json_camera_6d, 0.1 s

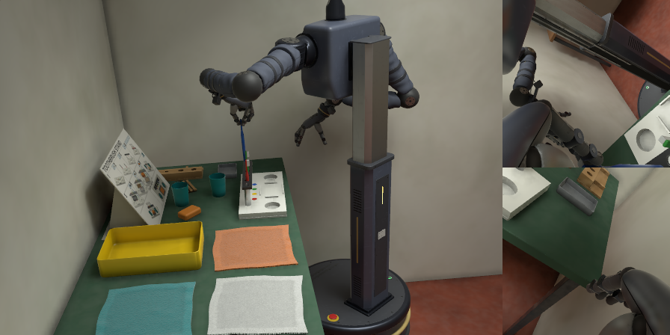R 264 -108 2380, 7 92 38, -99 4 9, 96, tips 15 -12 123, 21 106 124, 4 106 125, -13 107 122, -28 104 102. L -33 -173 2052, 5 73 68, -100 9 -3, 4, tips 15 -34 125, 23 -48 125, 7 -57 126, -10 -42 60, -21 -40 54. Base. Camera 906, -7 -92 -38
{"right": {"position": [0.264, -0.108, 2.380], "rotation": [-0.068, 0.386, -0.920, -0.995, 0.042, 0.091], "gripper": 0.096, "thumb": [0.015, -0.012, 0.123], "index": [0.021, 0.106, 0.124], "middle": [0.004, 0.106, 0.125], "ring": [-0.013, 0.107, 0.122], "little": [-0.028, 0.104, 0.102]}, "left": {"position": [-0.033, -0.173, 2.052], "rotation": [0.085, 0.676, -0.732, -0.995, 0.092, -0.031], "gripper": 0.004, "thumb": [0.015, -0.034, 0.125], "index": [0.023, -0.048, 0.125], "middle": [0.007, -0.057, 0.126], "ring": [-0.010, -0.042, 0.060], "little": [-0.021, -0.040, 0.054]}, "base": [0.000, 0.000, 0.000]}

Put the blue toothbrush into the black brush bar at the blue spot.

{"right": {"position": [0.264, -0.108, 2.380], "rotation": [-0.068, 0.387, -0.920, -0.995, 0.042, 0.091], "gripper": 0.096, "thumb": [0.015, -0.012, 0.123], "index": [0.021, 0.106, 0.124], "middle": [0.004, 0.106, 0.125], "ring": [-0.013, 0.107, 0.122], "little": [-0.028, 0.104, 0.102]}, "left": {"position": [-0.023, -0.169, 2.048], "rotation": [0.032, 0.674, -0.738, -0.997, 0.073, 0.024], "gripper": 0.000, "thumb": [0.015, -0.043, 0.122], "index": [0.024, -0.050, 0.125], "middle": [0.006, -0.051, 0.123], "ring": [-0.010, -0.042, 0.059], "little": [-0.021, -0.040, 0.054]}, "base": [0.000, 0.000, 0.000]}
